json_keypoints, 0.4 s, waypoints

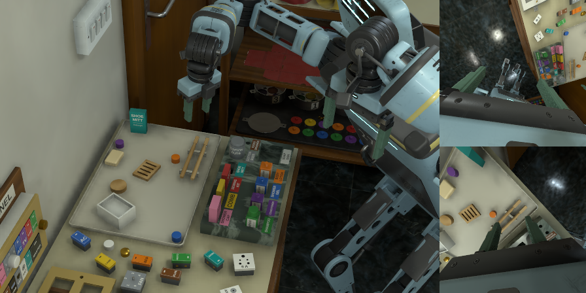R 433 -386 137, 2 -9 -100, -98 -22 0, 52. L 399 159 434, 0 -1 -100, 22 -98 1, 110. Base. Camera 1148 894 1255, -40 -65 -64, -86 50 3
{"right": {"points": [430.8, -375.2, 256.7, 468.0, -377.6, 137.2, 397.9, -393.5, 137.3]}, "left": {"points": [398.7, 160.0, 553.6, 413.0, 95.8, 434.0, 385.0, 222.8, 433.3]}, "base": [0.0, 0.0, 0.000]}

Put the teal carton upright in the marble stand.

{"right": {"points": [487.1, -465.9, 248.9, 529.9, -461.4, 131.3, 473.8, -506.5, 131.1]}, "left": {"points": [398.5, 159.9, 553.8, 412.9, 95.8, 434.2, 384.9, 222.8, 433.4]}, "base": [0.0, 0.1, 0.000]}
